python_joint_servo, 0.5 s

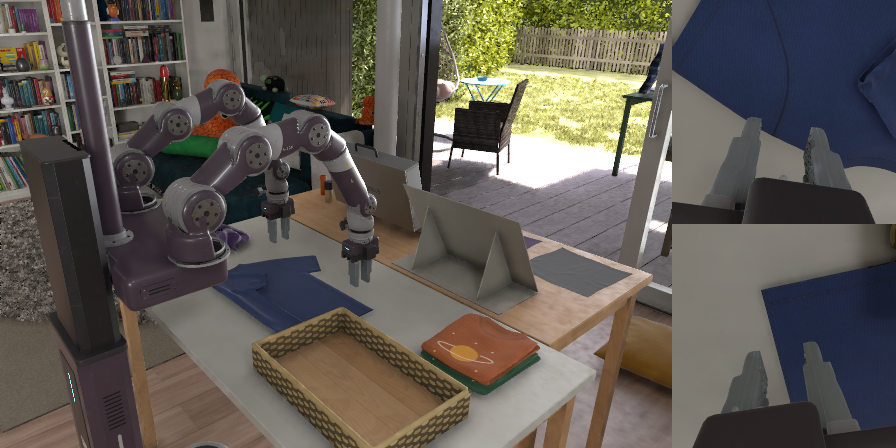R joints 1 53 18 78 0 31 89, 521 -192 886, 0 0 -100, -100 -1 0, 31. L joints -4 51 10 94 0 26 -85, 487 158 906, -1 0 -100, -100 -3 1, 36. Torso joints 786. Base. Camera -378 -1197 1602, 58 72 -38, 78 -63 0
right.servo_j([0.009, 0.918, 0.322, 1.357, 0.006, 0.540, 1.551])
right.gripper.move(0.031)
left.servo_j([-0.070, 0.884, 0.169, 1.634, 0.008, 0.462, -1.477])
left.gripper.move(0.036)
torso.move(0.786)
base.move(0.000, 0.000, 0.000)

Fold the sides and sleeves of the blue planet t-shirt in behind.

right.servo_j([0.047, 0.951, 0.318, 1.326, 0.003, 0.541, 1.515])
left.servo_j([-0.099, 1.083, 0.090, 1.359, 0.000, 0.615, -1.800])
left.gripper.move(0.033)
